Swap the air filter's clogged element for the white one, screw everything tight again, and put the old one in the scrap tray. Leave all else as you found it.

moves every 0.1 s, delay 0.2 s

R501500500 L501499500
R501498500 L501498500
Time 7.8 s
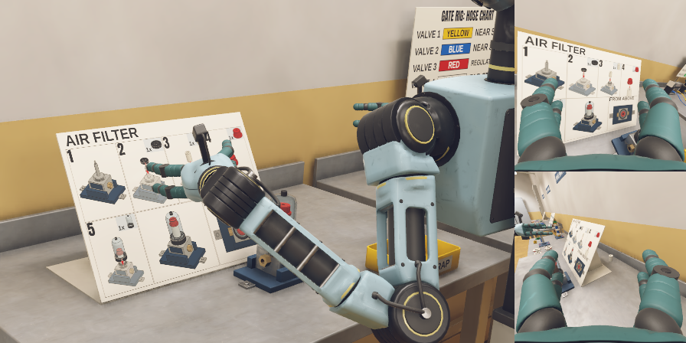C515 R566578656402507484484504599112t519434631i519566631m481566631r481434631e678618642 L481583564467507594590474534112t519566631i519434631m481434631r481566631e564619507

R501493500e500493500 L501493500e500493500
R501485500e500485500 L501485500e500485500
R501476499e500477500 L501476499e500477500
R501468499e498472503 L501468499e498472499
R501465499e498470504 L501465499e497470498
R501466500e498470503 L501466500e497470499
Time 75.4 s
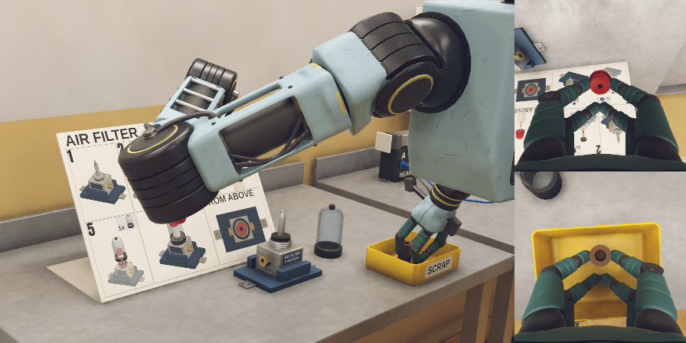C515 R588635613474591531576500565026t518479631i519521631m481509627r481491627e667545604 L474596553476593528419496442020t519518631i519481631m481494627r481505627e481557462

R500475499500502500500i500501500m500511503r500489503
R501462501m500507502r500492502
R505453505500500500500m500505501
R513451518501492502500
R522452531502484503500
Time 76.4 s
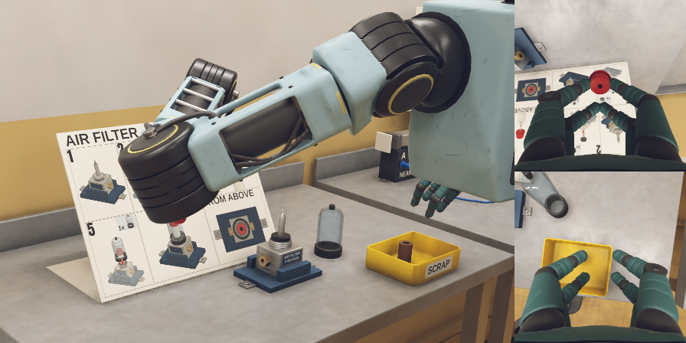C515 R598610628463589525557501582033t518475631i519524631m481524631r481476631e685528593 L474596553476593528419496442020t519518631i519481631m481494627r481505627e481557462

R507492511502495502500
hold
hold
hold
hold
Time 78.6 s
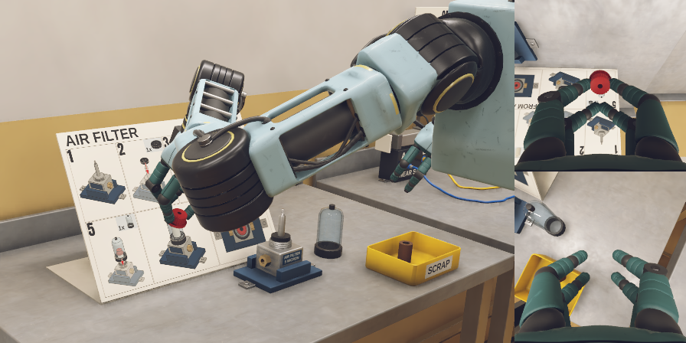C515 R582606651453587514530500595033t518475631i519524631m481524631r481476631e675526628 L474596545470593522433496426020t519518631i519481631m481494627r481505627e501557458

B524446582
B524447581
B523449578
B522452572
B519457565
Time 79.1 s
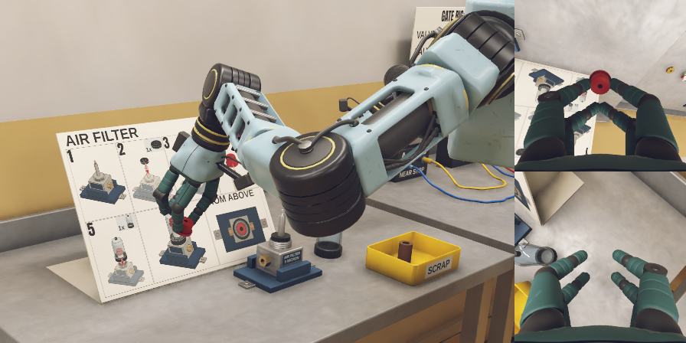C515 R550606668451587500501500600033t518475631i519524631m481524631r481476631e646526671 L478596536465593513457496410020t519518631i519481631m481494627r481505627e528557459

B517463557
B513470547
B509477535
B506485522
hold
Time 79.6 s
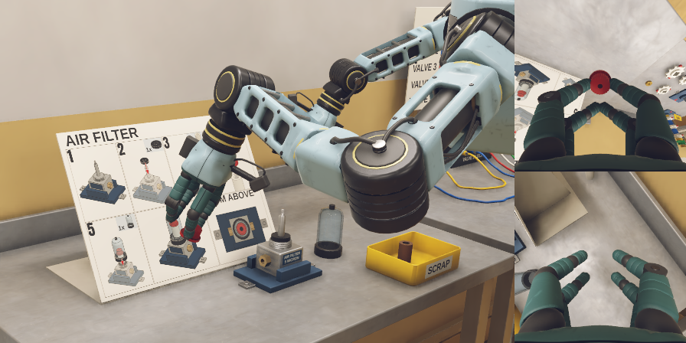C515 R527607674452587491482500598033t518475631i519524631m481524631r481476631e621526695 L481596530463593506475496403020t519518631i519481631m481494627r481505627e545557464

hold
hold
hold
hold
hold
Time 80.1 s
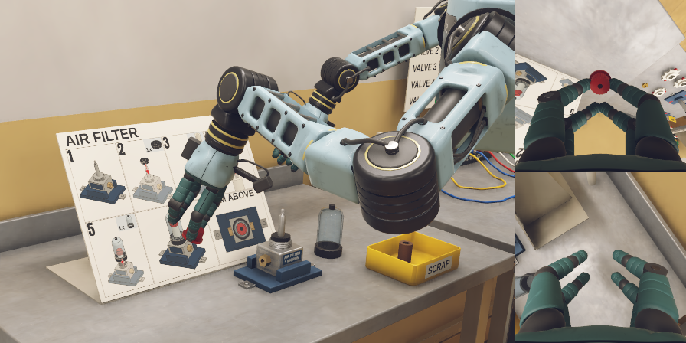C515 R525606673452587491481500598033t518475631i519524631m481524631r481476631e619526697 L481596529463593506476496403020t519518631i519481631m481494627r481505627e546557465

R491503500500499500500
R479505498500497500500
R462510496500494501500
R447514495500491502500
R434518494499488502500
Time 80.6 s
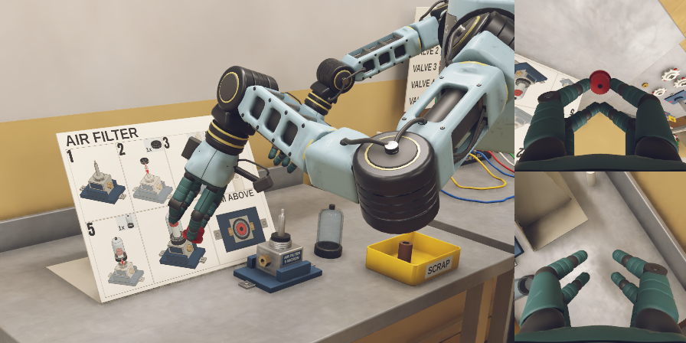C515 R520608673453587489478500598033t518475631i519524631m481524631r481476631e614528697 L481596529463593505476496403020t519518631i519481631m481494627r481505627e546557465

R426521492499487503500
R423523486500489503500
R424525479500493503500
R431525474e431527471
R440525472
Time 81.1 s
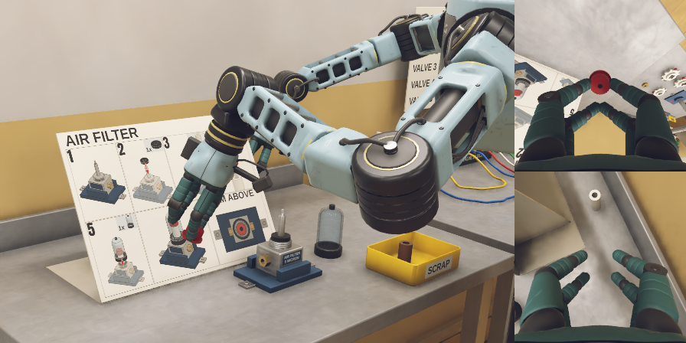C515 R493616670453586481464501593033t518475631i519524631m481524631r481476631e589540694 L481596529463593505476496403020t519518631i519481631m481494627r481505627e546557465

R453521475
R465515480501500501500
R479509488
hold
hold
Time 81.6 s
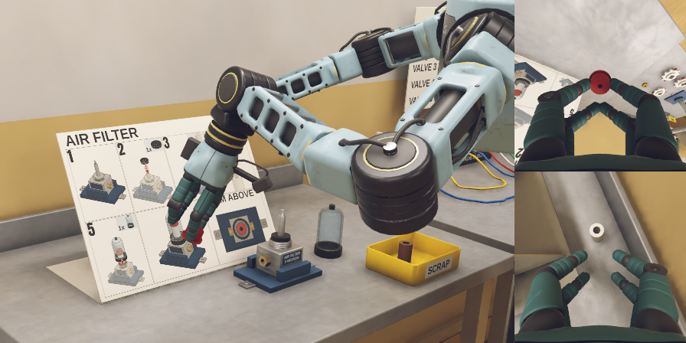C515 R474624661453586481463501593033t518475631i519524631m481524631r481476631e571547684 L481596529463593506476496403020t519518631i519481631m481494627r481505627e546557465

hold
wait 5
R501498500
hold
hold
R494506494500501500500
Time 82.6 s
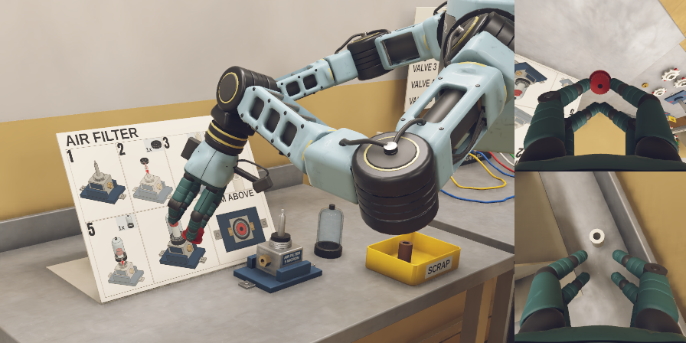C515 R473625661452586481463500593033t518475631i519524631m481524631r481476631e570547683 L481596529463593506476496403020t519518631i519481631m481494627r481505627e546557465

R488514489500502500500
R484521487
R483523487500502500500
R484523490
R487521492
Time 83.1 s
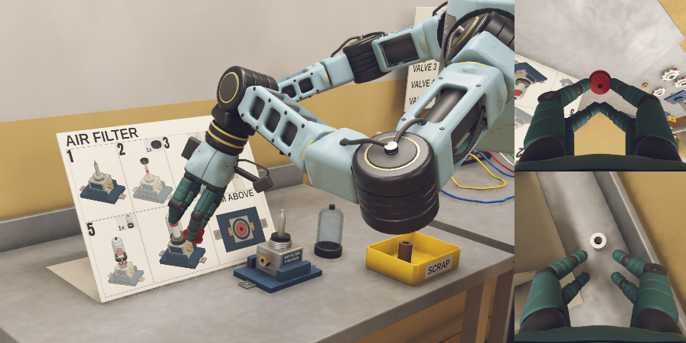C515 R470629658452586482465500593033t518475631i519524631m481524631r481476631e565550678 L481596529463593505476496403020t519518631i519481631m481494627r481505627e546557465

R491515495
hold
R499503499
hold
hold
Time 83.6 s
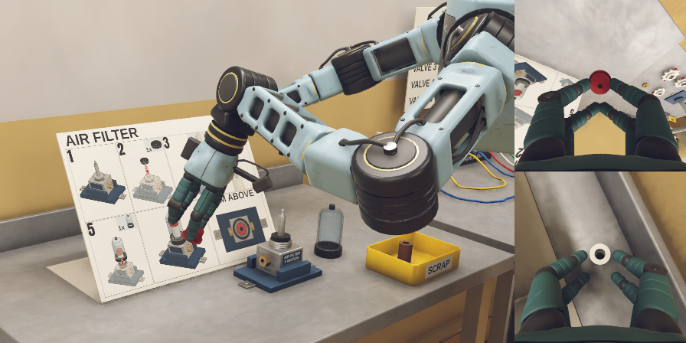C515 R465635656452586482465501594033t518475631i519524631m481524631r481476631e560554672 L481596529463593506476496403020t519518631i519481631m481494627r481505627e546557465

hold
R502499500t500510500i500495500m500490500r500504500
R502499501
R502499501500499500500t500505500i500495500m500496500r500504500
Ri500499500m500496500r500504500
R502499500500498500500r500504500
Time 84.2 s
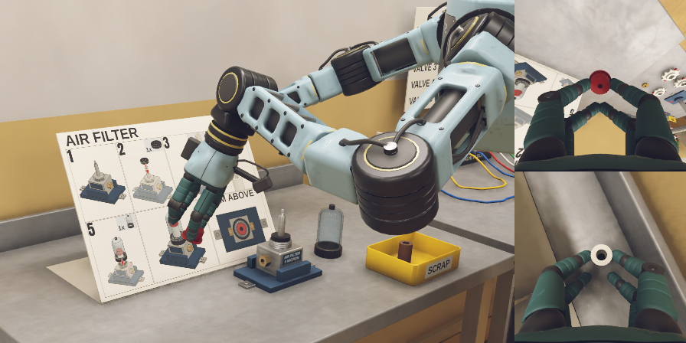C515 R465635656452586482465500594023t518483631i519522632m481517631r481479631e560554672 L481596529463593506476496403020t519518631i519482631m481494627r481505627e546557465

Rr500504500
R501499500t500503499i500496499m500498499r500502499
R502498501500499501500t500508497i500488496m500491496r500508497
R506491504t500512495i500481493m500485493r500515494
R512482507t500513495i500479492m500484493r500516493
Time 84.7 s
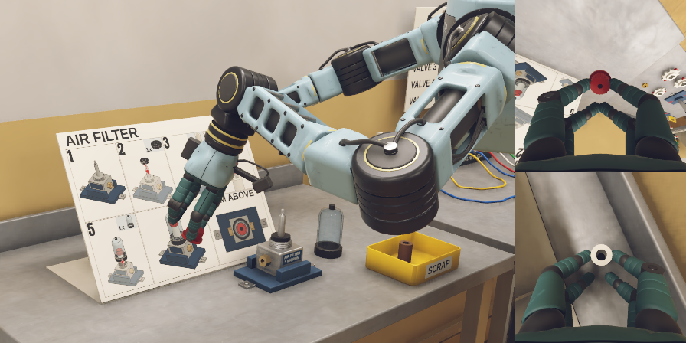C515 R465635656452586481464500593023t518482631i519521631m481514630r481484630e560554672 L481596529463593506476496403020t519518631i519482631m481494627r481505627e546557465

R520475512i500479492r500511495 Lt499486495i501525489
R529471517
R541467523 Li501525489
R553463528500499499500 Li501524489
R564460529500498499500
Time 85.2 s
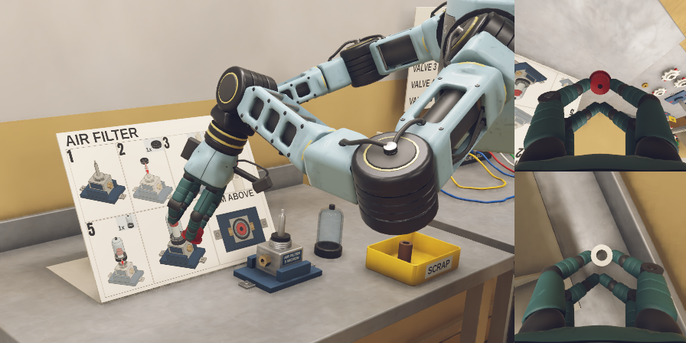C515 R472627661451585481463500593020t518484630i519520631m481504627r481493627e569549682 L481596529463593506476496403020t518518631i519482631m481494627r481505627e546557465

R572457526500497499500
R576456517500493499500
R578456507500490498500
R577457495500485498500
R574460482501482497500
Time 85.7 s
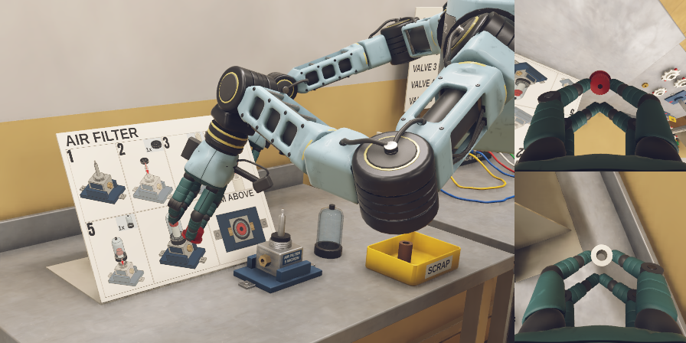C515 R495613670452586480460499592020t518484630i519520631m481504627r481493627e589539694 L481596529463593506476496403020t518518631i519482631m481494627r481505627e546557465

R564465463501479497500
R552470445500477497500
R541475432500476498500
R533479424499476499500
R524483419499476499500
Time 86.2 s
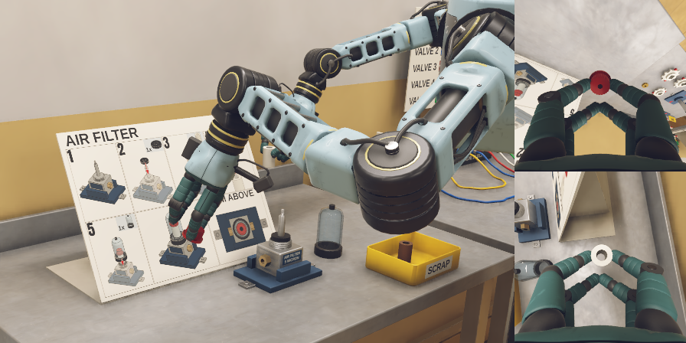C515 R522598656462587470437499578020t518484630i519520631m481504627r481493627e612528697 L481596529463593505476496403020t518518631i519482631m481494627r481505627e546557465

R516487415498476500500
R506492413498477500500e445519496
R497496413498479501500
R492499415498482501500
R491500420498485501500
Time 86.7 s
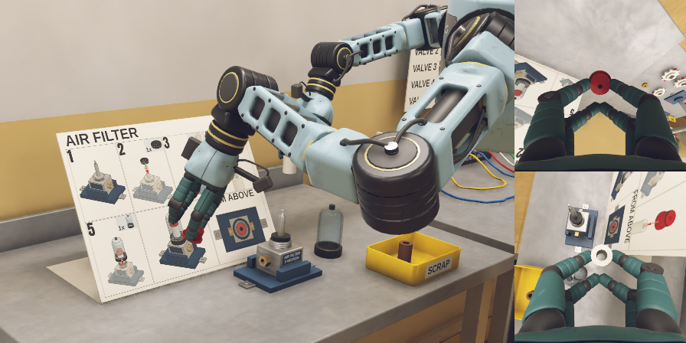C515 R527594627472587459418500558020t518484630i519520631m481504627r481493627e604531697 L481596529463593505476496403020t518518631i519482631m481494627r481505627e546557465

R492502432498489501500
R494505447499492501500
R497511466499495501500
R499516482
R501514493
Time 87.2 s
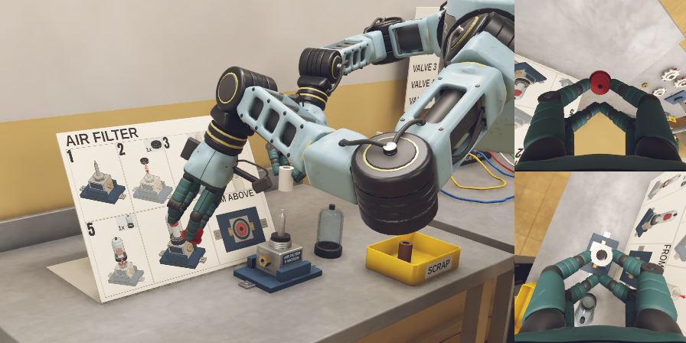C515 R523595599479586454409500542020t518484630i519520631m481504627r481493627e576541689 L481596529463593506476496403020t518518631i519482631m481494627r481505627e546557465

hold
hold
R501501500
hold
hold
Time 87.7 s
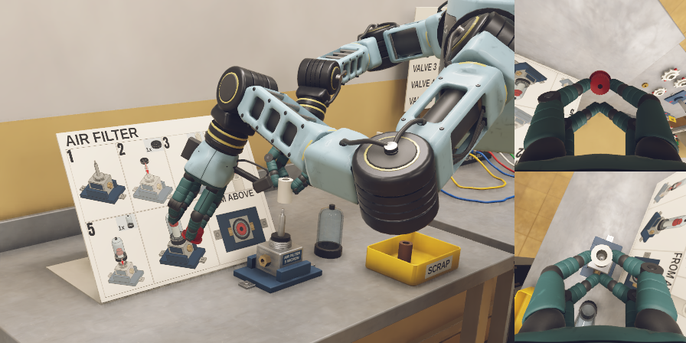C515 R523599597479586453409500541020t518484630i519520631m481504627r481493627e575543688 L481596529463593506476496403020t518518631i519482631m481494627r481505627e546557465

R500500500
R500501500
R500503500
R500505500
R501506500
R501507500
R501507500
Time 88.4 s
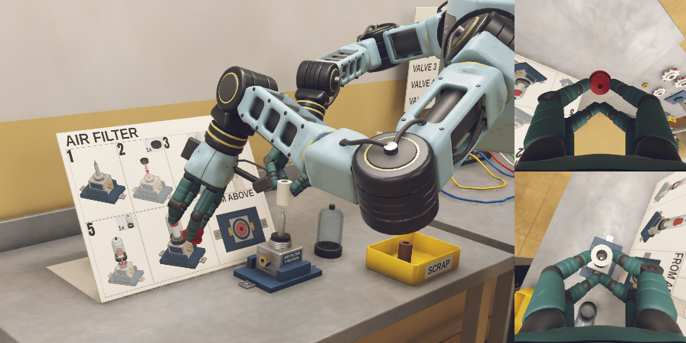C515 R523600597479586453409500541020t518484630i519520631m481504627r481493627e575544688 L481596529463593506476496403020t518518631i519482631m481494627r481505627e546557465

R501508500
R502508500
R502508500 Li499525489
R502508500 Li499525489
R501507500 Li499524489
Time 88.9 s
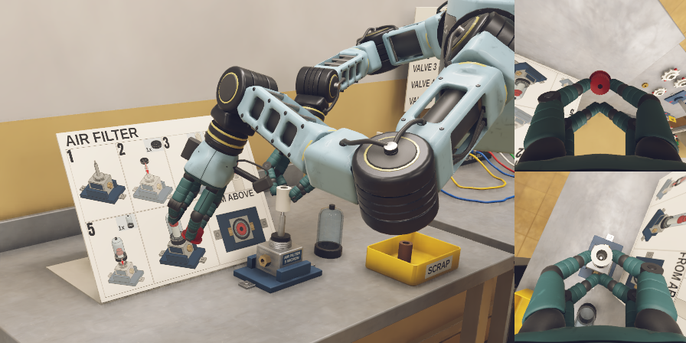C515 R523603597479586453409500541020t518484630i519520631m481504627r481493627e575545687 L481596529463593506476496403020t518518631i519482631m481494627r481505627e546557465

R501507500 Li499524489
R501507500 Lt501486495i498524489
R501508500t500511497i500478491 Li498525489
R501508500 Li498525489
R501508500 Li498524489
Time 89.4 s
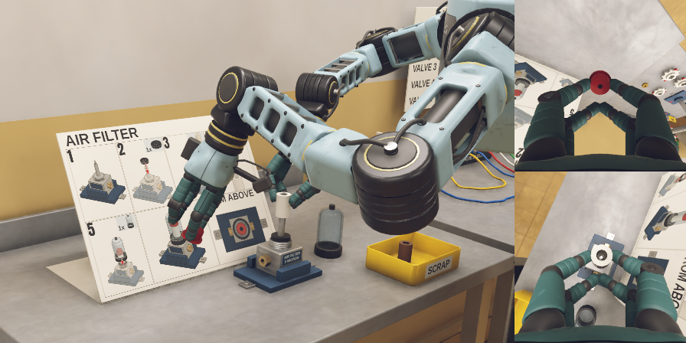C515 R523606597479586453409500541020t518484630i519520631m481504627r481493627e575546687 L481596529463593506476496403020t519518631i519482631m481494627r481505627e546557465

R501507500 Li498524489
R501507500 Li498524489
R501508500 Li498524489
R501508500 Li498524489
R502508500 Li499524489
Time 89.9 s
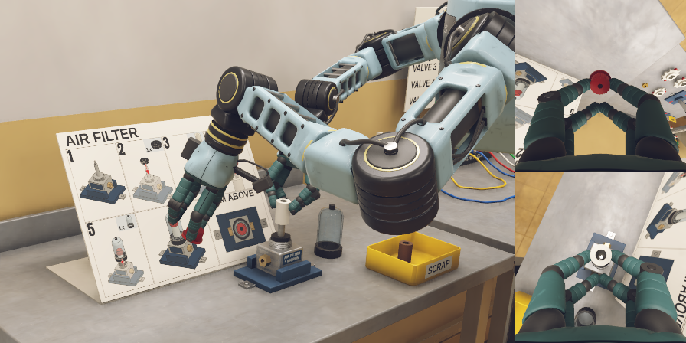C515 R523609597479586453409500541020t518483631i519519631m481504627r481493627e575547686 L481596529463593506476496403020t519518631i519482631m481494627r481505627e546557465

R502508500 Li499524489
R502508500e498500499 Li499524489
R501508500 Li499524489
R501507500 Li499524489
R501507500 Li499524489
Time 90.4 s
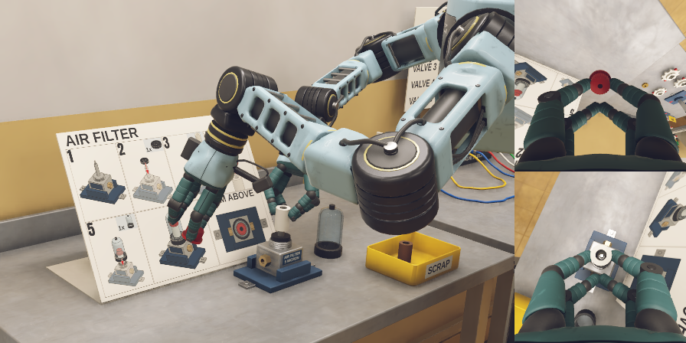C515 R523613597479586453409500541020t518483631i519519631m481504627r481493627e575548686 L481596529463593506476496403020t519518631i519482631m481494627r481505627e546557465

R501507500 Li499524489
R501508500 Li499524489
R501507500 Li499524489
hold
hold
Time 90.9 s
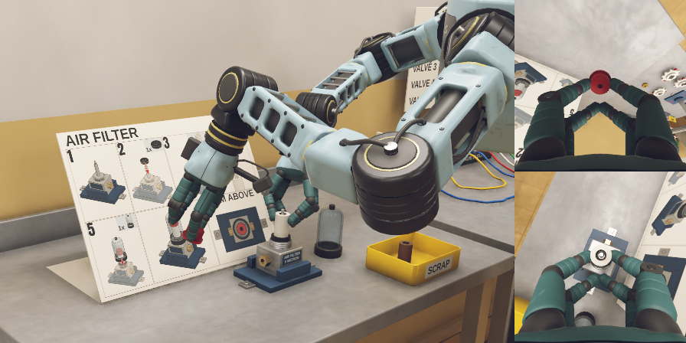C515 R523615597479586453409500541020t518483631i519519631m481504627r481493627e575549686 L481596529463593506476496403020t519518631i519482631m481494627r481505627e546557465

R501499500
hold
hold
hold
hold
Ri500480492
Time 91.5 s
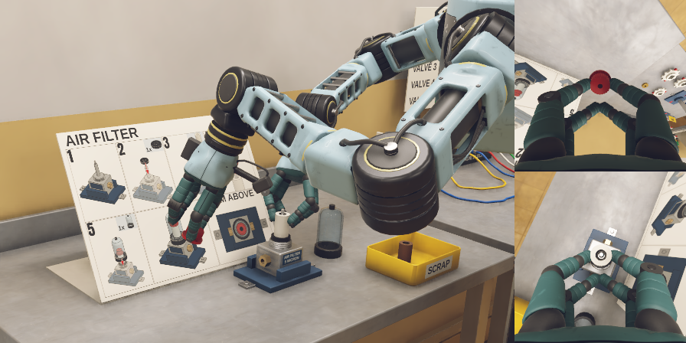C515 R523615597479586453409500541020t518483631i519519631m481504627r481493627e575549686 L481596529463593506476496403020t519518631i519482631m481494627r481505627e546557465

Rt500507497i500488496m500496498r500504498
Rt500501500i500499500m500499500r500501500
R501500499500499500500t500498500i500502500m500502500r500498500
Rt500496500i500504500m500504500r500496500
Rt500491500i500508500m500513502r500489501 L503499504
R501500500500499500500t500486500i500515500m500521503r500482503 L507499511499501499500
R501495501t500490500i500509500m500520503r500483503 L513498523499503498500
R501485501500500500500i500504500m500515502r500487502 L520497538497505496500
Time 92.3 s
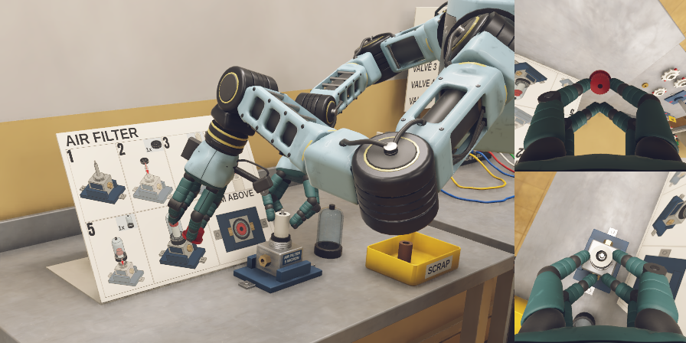C515 R523615597479586453408500540038t518474631i519528631m481516629r481483629e574549685 L481596530463593505476496403020t519518631i519482631m481494627r481505627e546558466

R501473502500501500500r500492501 L527497552496508493500
R502463504m500505501 L533497564495511491500
R505460512501500500500 L537496572495514489500e465511557
R511464524501497500500 L539496577494516487500e459496560
R519473539503493500500 L540496578494517486500e457484562
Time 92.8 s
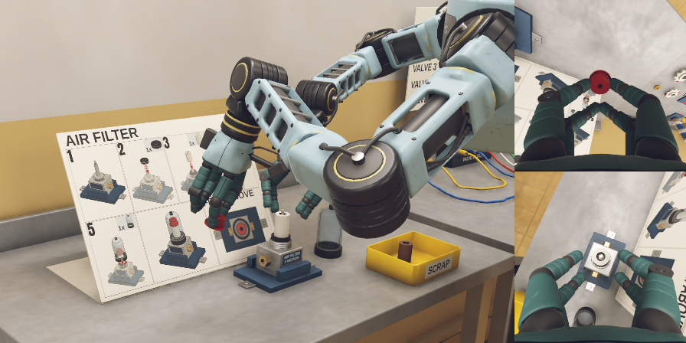C515 R523606598479586453409500541047t518469631i519532631m481531631r481469631e576545687 L491595549472596504466494406020t519518631i519482631m481494627r481505627e537563480

R526484554505489499500 L541496578494518485500e460477564
R531492565506485498500 L541496577495518486500e466474566
R535497572507483498500 L541496575497516486500e473473567
R535499571506482498500 L538497570498514488500e482479565
R532500565505484498500 L533500560499511490500
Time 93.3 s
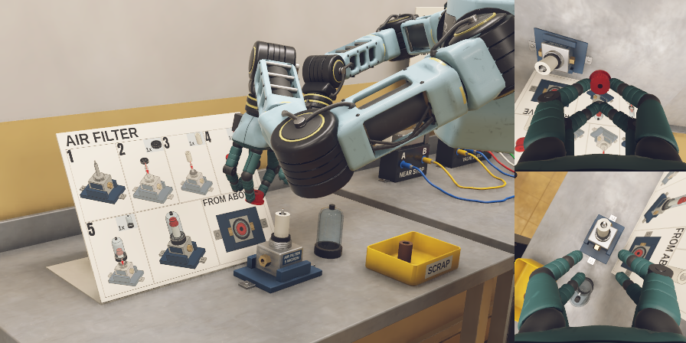C515 R532599618486589456404499528047t518469631i519532631m481531631r481469631e593535696 L507594579491600501444495417020t519518631i519482631m481494627r481505627e523556504

R528500554504487498500 L526506546500508493500
R521500541503491498500 L517515530
R515500528 L510522516
R509500515502497499500 L505525506
L503523502
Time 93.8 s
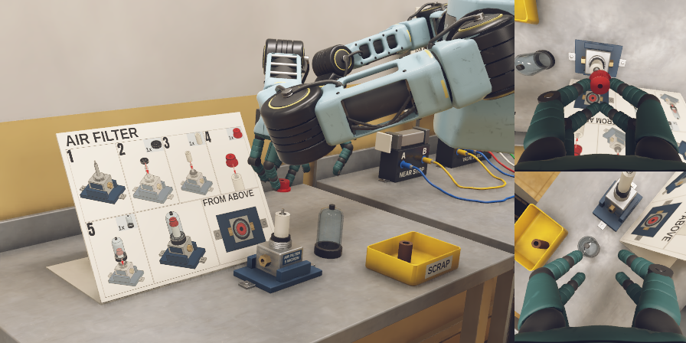C515 R543599639494591459401499512047t518469631i519532631m481531631r481469631e610529698 L517597596500600499436499423020t519518631i519482631m481494627r481505627e521554521

hold
hold
L501502499
hold
hold
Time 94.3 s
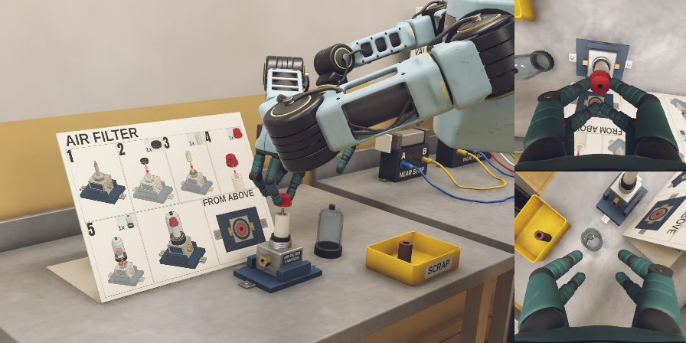C515 R544599641495591460401500511047t518469631i519532631m481531631r481469631e611528697 L517603597500600500436500423020t519518631i519482631m481494627r481505627e523556521

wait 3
L500500497
hold
R500500498
hold
hold
R501499499
